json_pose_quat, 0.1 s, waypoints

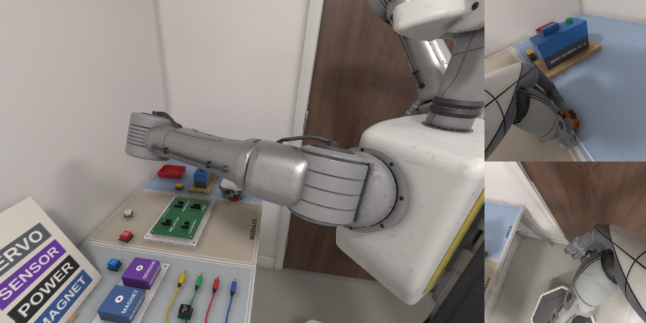R 236 -334 388, -3 74 -67, 70 -46 -55, 104, tips 9 -10 133, 25 112 135, 7 113 135, -11 113 131. L 569 135 11, 21 -25 -94, -80 -60 -2, 2, tips 18 -38 122, 19 -63 124, 7 -47 74, -11 -44 66. Base. Camera -97 487 534, 78 -45 -44, -49 -87 3
{"right": {"position": [0.236, -0.334, 0.388], "rotation": [0.383, -0.844, -0.349, -0.140], "gripper": 0.104, "thumb": [0.009, -0.010, 0.133], "index": [0.025, 0.112, 0.135], "middle": [0.007, 0.113, 0.135], "ring": [-0.011, 0.113, 0.131]}, "left": {"position": [0.569, 0.135, 0.011], "rotation": [0.067, 0.882, -0.439, 0.154], "gripper": 0.002, "thumb": [0.018, -0.038, 0.122], "index": [0.019, -0.063, 0.124], "middle": [0.007, -0.047, 0.074], "ring": [-0.011, -0.044, 0.066]}, "base": [0.000, 0.000, 0.000]}

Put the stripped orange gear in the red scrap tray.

{"right": {"rotation": [0.378, -0.845, -0.350, -0.142]}, "left": {"position": [0.569, 0.135, 0.015], "gripper": 0.000, "thumb": [0.018, -0.042, 0.120], "index": [0.020, -0.059, 0.122], "middle": [0.007, -0.047, 0.071], "ring": [-0.011, -0.044, 0.063]}, "base": [0.000, -0.001, 0.000]}
